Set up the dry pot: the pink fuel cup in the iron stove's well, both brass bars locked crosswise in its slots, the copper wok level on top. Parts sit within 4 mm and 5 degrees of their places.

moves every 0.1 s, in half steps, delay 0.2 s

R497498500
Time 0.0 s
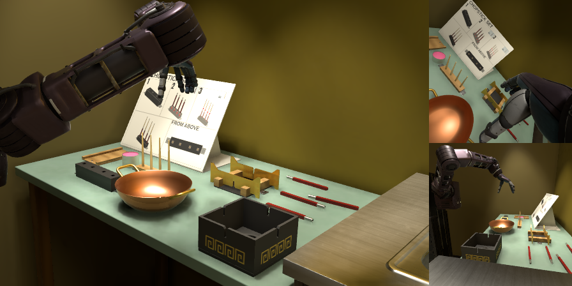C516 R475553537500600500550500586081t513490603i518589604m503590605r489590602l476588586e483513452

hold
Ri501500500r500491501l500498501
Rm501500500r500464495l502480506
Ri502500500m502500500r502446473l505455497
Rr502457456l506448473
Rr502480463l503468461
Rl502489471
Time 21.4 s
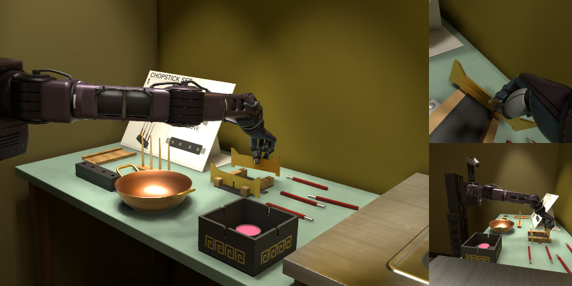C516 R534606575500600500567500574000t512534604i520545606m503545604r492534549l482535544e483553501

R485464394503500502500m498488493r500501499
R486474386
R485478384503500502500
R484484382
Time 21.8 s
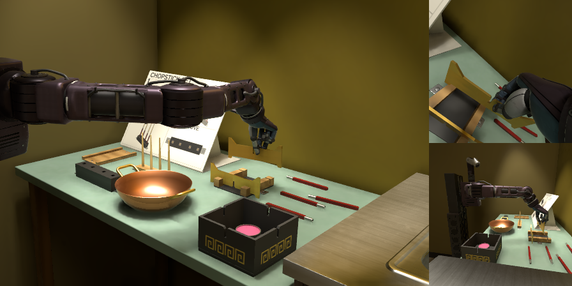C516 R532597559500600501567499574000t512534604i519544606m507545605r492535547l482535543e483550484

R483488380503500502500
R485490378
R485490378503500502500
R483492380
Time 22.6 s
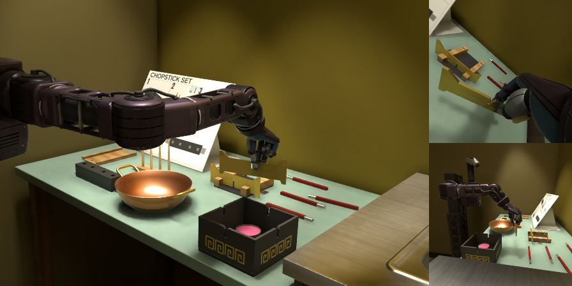C516 R527592514499600504567498574000t511534604i520543605m508546605r492535547l482535543e466550447

R489496396502500501500
R486498399502502501500e452552464
R488502403t507528485e457554470
R488510410502500501500
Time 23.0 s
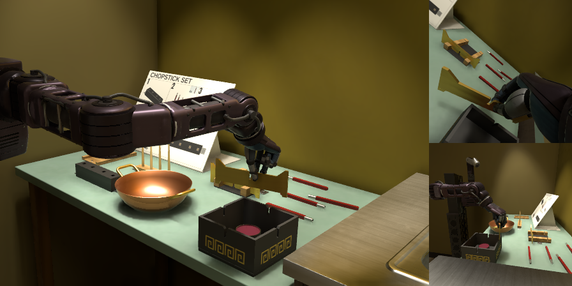C516 R525591493498600506567497574000t511534604i521543605m507546605r491536547l482535543e456551436

R490516427
R492520454502500501500
R497518480
hold
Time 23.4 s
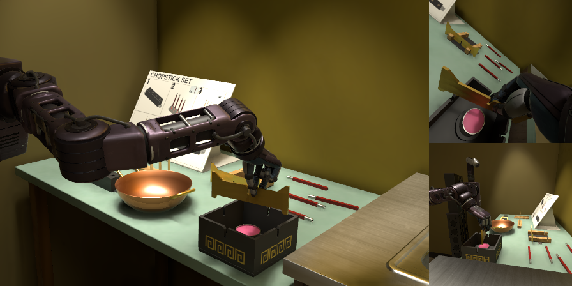C516 R523593476498600508568496573000t511534604i521543605m507546605r491536547l482535543e448558430

Rt508528484
hold
hold
R498498503
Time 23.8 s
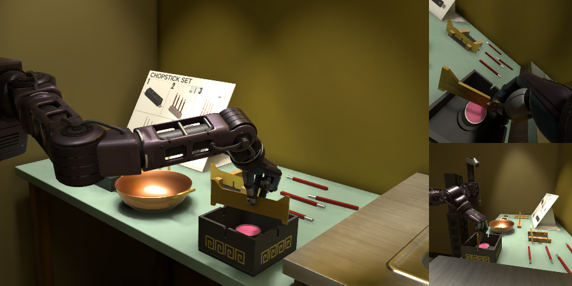C516 R523596473497600508568496573000t512534604i521543605m507546605r491536547l482535543e447559430

hold
R498498503500504500500
R499496502500506500500
R499496502500510500500
R499498502501510498500
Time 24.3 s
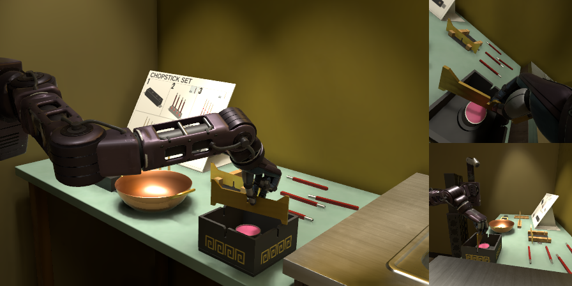C516 R523596473497600508568496573000t512534604i521543605m507546605r491536547l482535543e447559430

R500498503503512500500
R500498503503512500500
R499498504502512501500
R498498503500512500500
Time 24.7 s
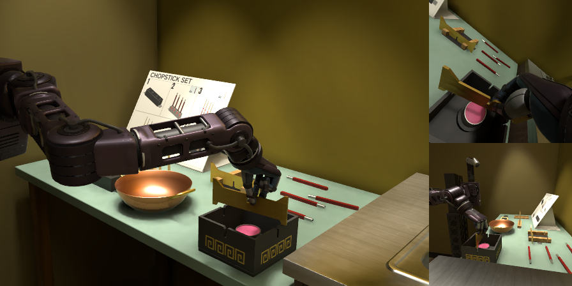C516 R523596473498600509573495568000t512534604i521543605m507546605r491536547l482535543e445559429

R498498503500512500500t509529484m497485491
R499496502501510498500
hold
hold
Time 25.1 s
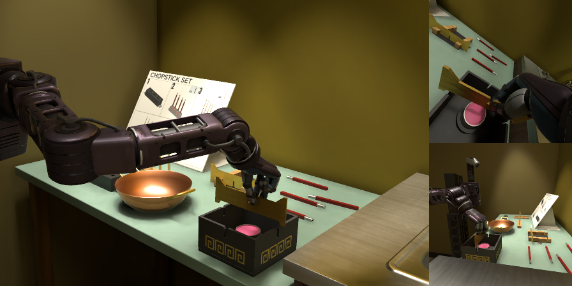C516 R523596473499600510578495562000t512534604i521543605m507546605r491536547l482535543e444558428

hold
hold
R498498503
R498500506
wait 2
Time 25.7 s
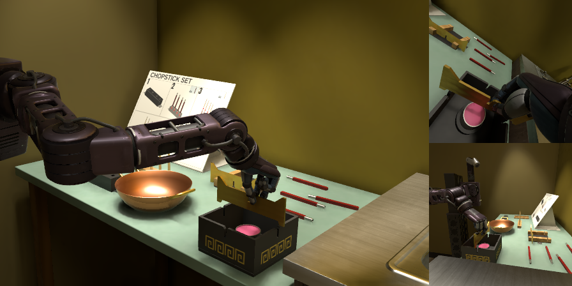C516 R523596473500599511580494560000t513534604i521543605m507546605r491536547l482535543e444558428

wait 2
R499502502
R502506501500498503500
R502510501
R500510503
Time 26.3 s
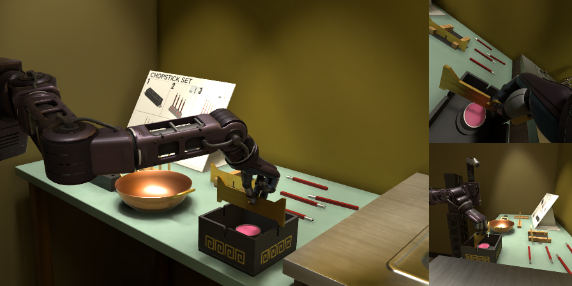C516 R523596473500599511580494560000t513534604i521543605m507546605r491536547l482535543e444558428

R499510502500498500500
R497510500
R499512502
R498512503
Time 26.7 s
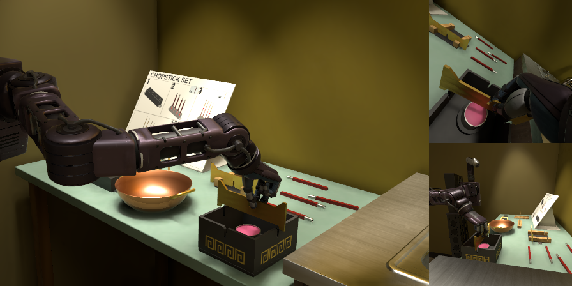C516 R523599473498599511579495561000t513534604i521543605m507546605r491536547l482535543e445559429

R499510504
R498510503
R499510502
R499510502
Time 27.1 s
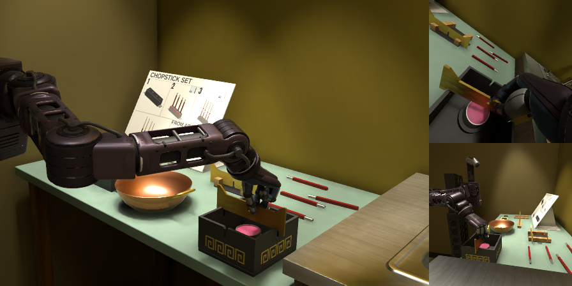C516 R523601473498599511579495561000t513534604i521543605m507546605r491536547l482535543e445560429

R499510502
R498510503t510529484
R498510503
R499506502
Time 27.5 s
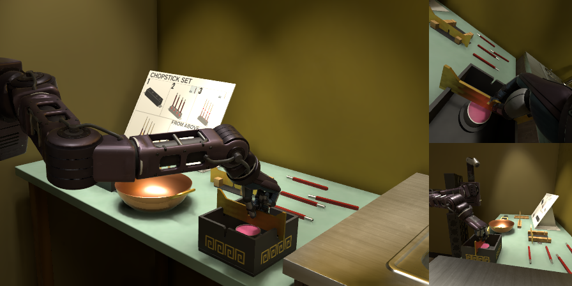C516 R523604473498599511579495562000t513534604i521543605m507546605r491536547l482535543e445560429

R499502502
hold
hold
Rt506518492i496490496m498490495
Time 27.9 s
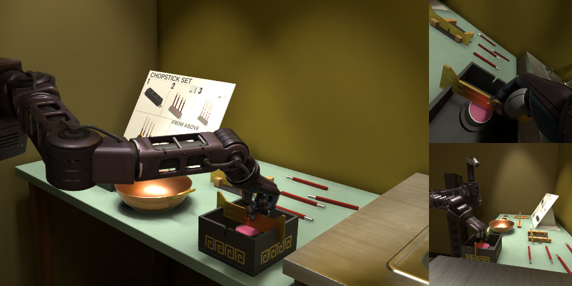C516 R523605473498599511579494561000t513534604i521543605m507546605r491536547l482535543e445561429

Rt501503499i499498499m500498499
R499498502t500498500i500502500m500502500
Rt500496500i502505500m500504500
Rt501493500i501509501m500508500r500499501l500500501
Rt500487500i500514500m499513500
Rt500490500i499510499m499509500r500499505l501498504
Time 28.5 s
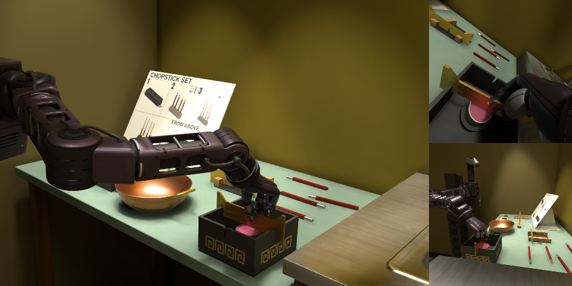C516 R523605473498599511579495562003t513531604i521546606m507548605r491536547l482535543e445561429

Rt500494500r500499504l501498505
Ri499502500
R499490504r501498503
R499476504r500499503l500500501
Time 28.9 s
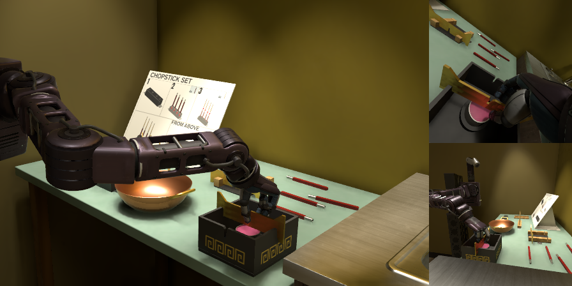C516 R523605473498599511579495561026t513520604i521558605m506559605r491534551l482534546e445561429

R498458509r500500502l500500501
R498442519r500500501l500500501
R496442545502498501500r500501501l500500501
R496456575500496503500e531488519
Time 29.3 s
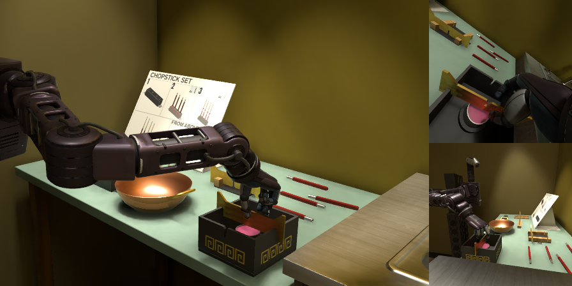C516 R523601473498599511579495561027t513520604i520559606m506559605r492533554l482533548e445559429

R495478599502494504500
R497492610502494504500
R494504614502492504500l501500501
R493508618502492504500
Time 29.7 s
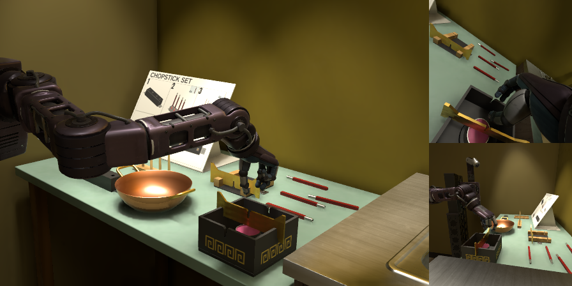C516 R523593485497599512577495563027t513520604i520559606m506559605r492534555l482533549e450556431

R495512619502494504500
R495514619502494504500
R495516616502494504500
R494518614502494504500
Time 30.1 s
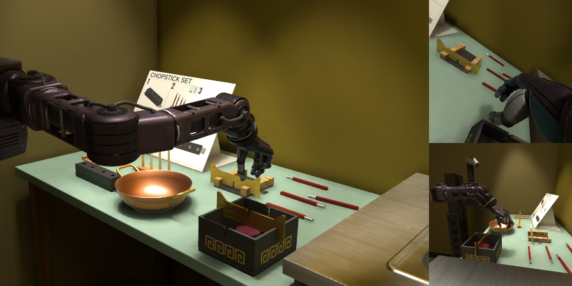C516 R522594507493599512575497567027t513520604i520559606m506559605r492534555l482533550e460554440

R492518610502494504500
R493518605502494504500
R494518601502494504500
R496520598503494502500
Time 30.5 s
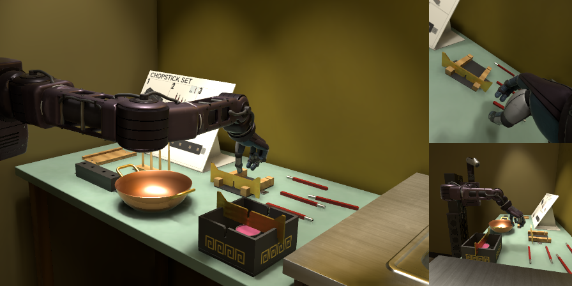C516 R521598528490599513572498569027t513520604i520559606m506559605r492534555l482533550e470552452

R494524594503494502500
R495528589
R494528574500496503500
R497526550
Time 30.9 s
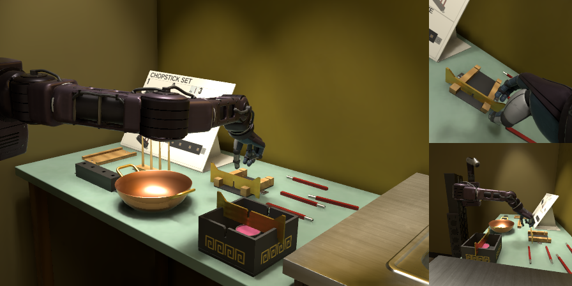C516 R521602547486598514569499572027t513520604i520559606m506559605r492534555l482533550e478551466

R496518525
hold
hold
R497498500
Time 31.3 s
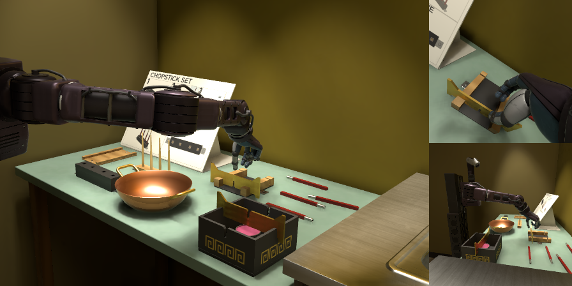C516 R520607558484598514568500574027t513520604i520559606m506559605r492534555l482533550e481552476

hold
R499502502t500505500i500494500m500496500
R498510499
R498522499i500494499m500496500
R498534499t500504500i500493499m500495500e504500505
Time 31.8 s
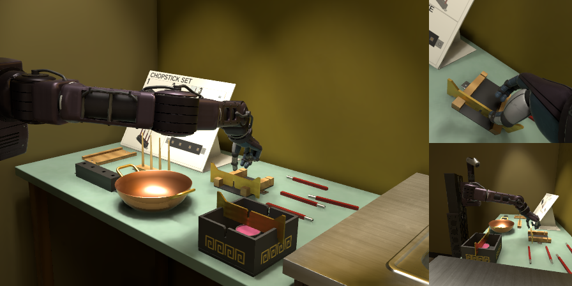C516 R520607558485598514568500574025t513520604i520558606m506558605r492534555l482533550e481552476

R497542500i500494500
R497540500t500504500m500495500
R497532500t500504500i500495500m500495500
R498516499t500504500i500494500m500495500
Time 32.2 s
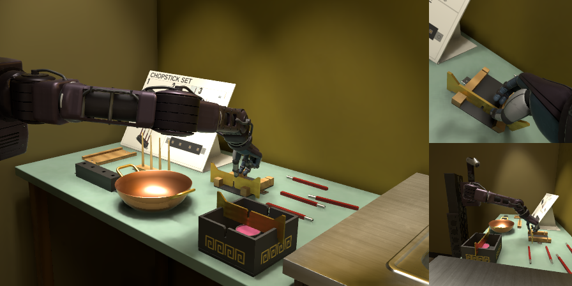C516 R520613558485598514568500574012t513526604i520549605m506552605r492534555l482533550e481553477

Rt499504500m500495500
Rt499504500m500495500
Rt500501500
Rt501512496i497492497m499496498r500500499l500500499
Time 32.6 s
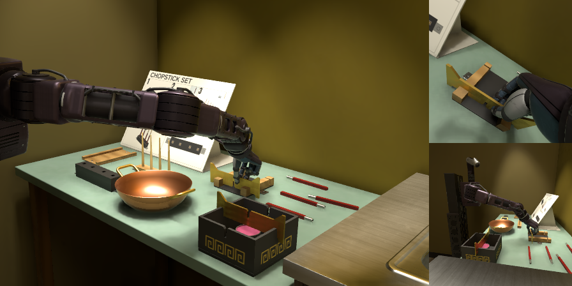C516 R520617558485598514568500574003t513530605i521544606m506547605r492534555l482533550e481553478

Rt503523489i496486494m498491494r500500497l500500498
Rt504529484i495483491m498488491
Rt504528485i494484492m499488492l500500498
Rt503529485i492484492r500500498l501500498
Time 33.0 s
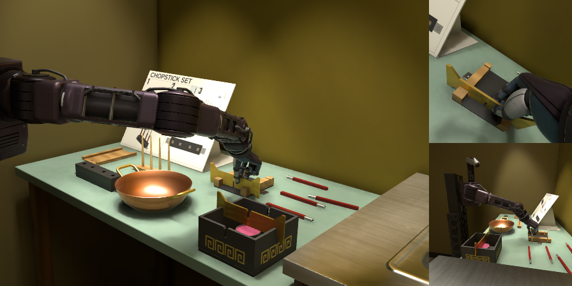C516 R520617558485598514568500574000t513532604i521543606m505544605r492534554l482533549e481553478

Ri494483492m498489494r500500498
Rr500500498l500500498
hold
Rt504528485i494482491m499488493r500500498l500500498
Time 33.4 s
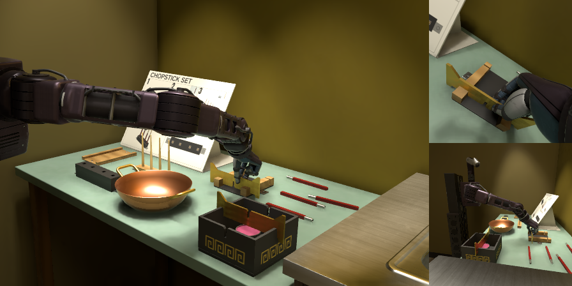C516 R520617558485598514568500574000t513532604i521543606m506543604r492534551l483533547e481553478

hold
hold
R497498498r500501498l500501498
hold
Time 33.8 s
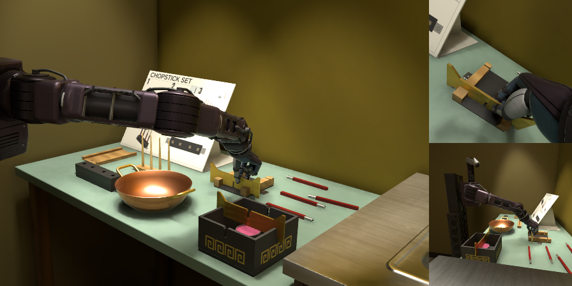C516 R520617558485598514568500574000t513532604i521543606m504543604r492534549l482533545e481553478

hold
R497484498
R497466498
R497440498t504528485r500501499l500501500
R495422496
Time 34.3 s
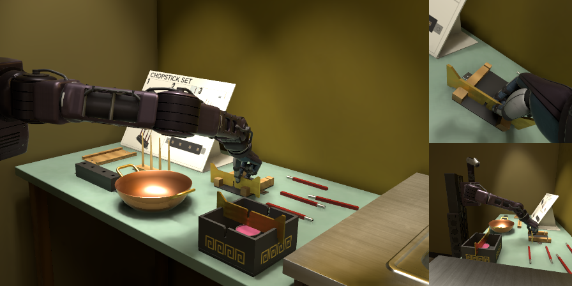C516 R520616558485598514568500574000t513532604i521543606m503543604r492535547l482534543e481553478

R496410489503504500500
R497406478503512500500
R496416459503522500500
R493432442502530501500
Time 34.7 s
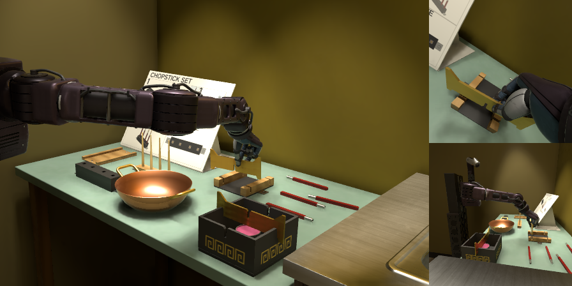C516 R520602556485598515569499572000t512532604i521543606m503543604r492535547l482535543e480551474

R493452430502536501500
R494466425503538500500
R494478422503540500500
R494486422503540500500t503529485i494481491r499501500e466514442
